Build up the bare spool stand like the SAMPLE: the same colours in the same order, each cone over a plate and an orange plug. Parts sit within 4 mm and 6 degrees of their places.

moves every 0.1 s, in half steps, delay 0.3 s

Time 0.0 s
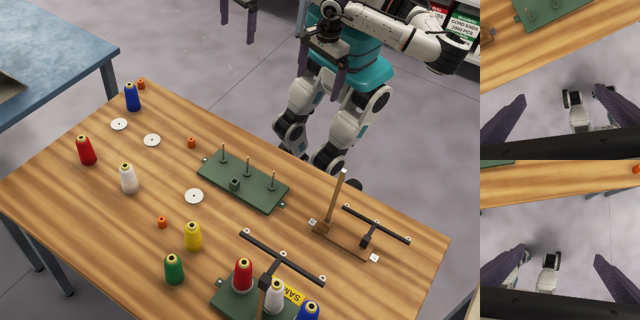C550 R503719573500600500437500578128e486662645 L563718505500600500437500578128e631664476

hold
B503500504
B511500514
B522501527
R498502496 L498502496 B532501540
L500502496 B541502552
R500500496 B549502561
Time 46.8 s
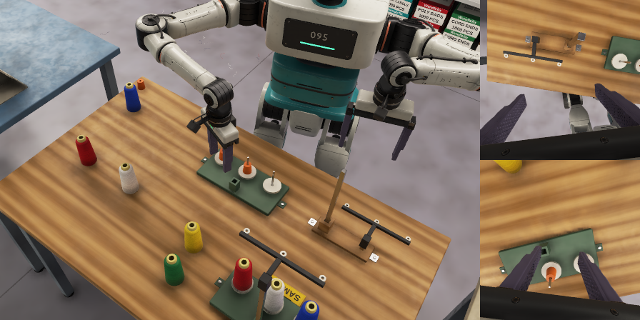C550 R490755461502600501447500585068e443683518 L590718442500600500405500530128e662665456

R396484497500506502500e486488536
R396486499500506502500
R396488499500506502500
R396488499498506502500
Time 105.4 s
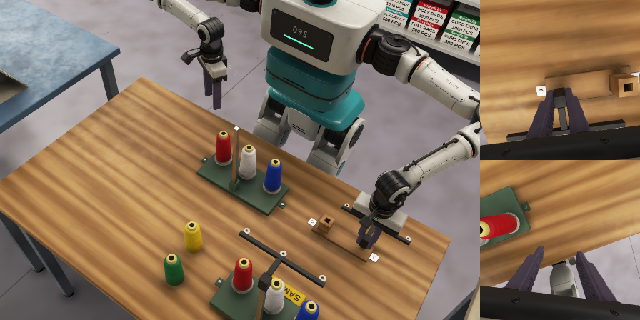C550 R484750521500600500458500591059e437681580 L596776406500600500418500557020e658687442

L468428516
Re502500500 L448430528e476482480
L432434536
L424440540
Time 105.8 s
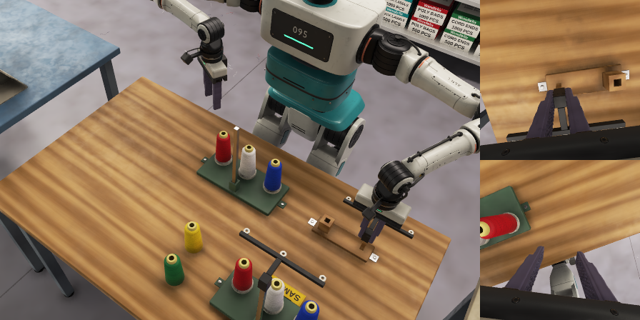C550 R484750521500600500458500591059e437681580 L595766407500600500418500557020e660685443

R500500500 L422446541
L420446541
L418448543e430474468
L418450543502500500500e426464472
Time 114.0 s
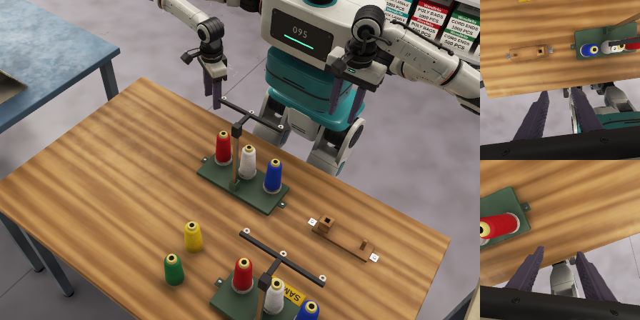C550 R484750521500600500458500591059e437681580 L570697453500600500418500557042e637658434

hold
hold
hold
hold
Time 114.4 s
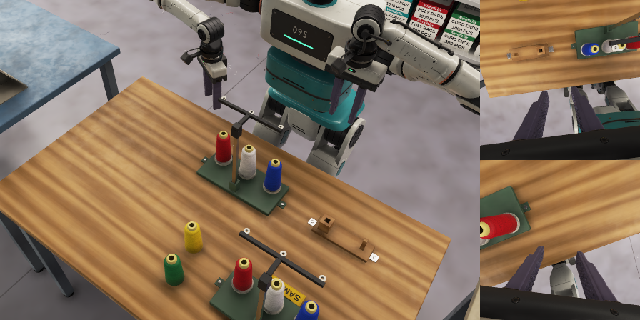C550 R484750521500600500458500591059e437681580 L570697453500600500418500557042e637658434

hold
hold
hold
hold
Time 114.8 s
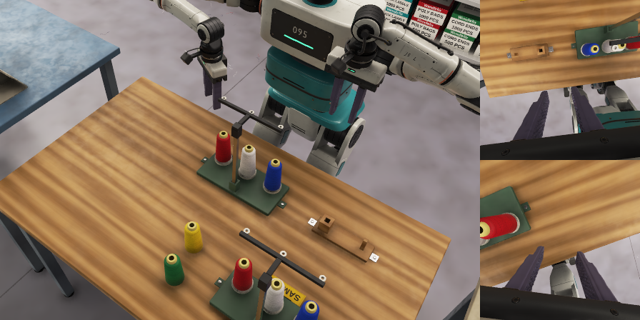C550 R484750521500600500458500591059e437681580 L570697453500600500418500557042e637658434

hold
hold
hold
hold
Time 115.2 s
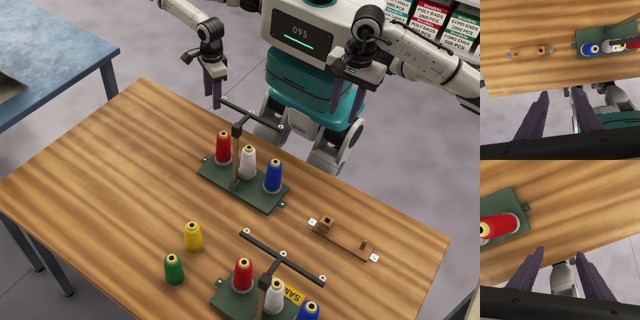C550 R484750521500600500458500591059e437681580 L570697453500600500418500557042e637658434

done
